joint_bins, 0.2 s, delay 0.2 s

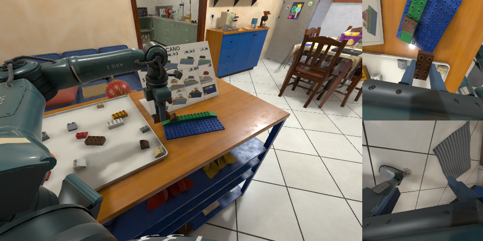R joints 28 51 -123 86 -126 31 -67, 6 -339 481, -43 0 -90, -69 -64 33, 110. L joints 97 64 -91 102 -85 95 6, 446 330 966, -1 0 -100, -53 -85 1, 30. Torso joints 353. Base. Head 30 39. Camera 103 43 1293, 67 39 -63, 50 -86 0

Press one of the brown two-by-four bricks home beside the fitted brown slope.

128 128 128 128 128 128 128 255 122 103 128 89 125 124 102 0 128 128 128 128 128 128
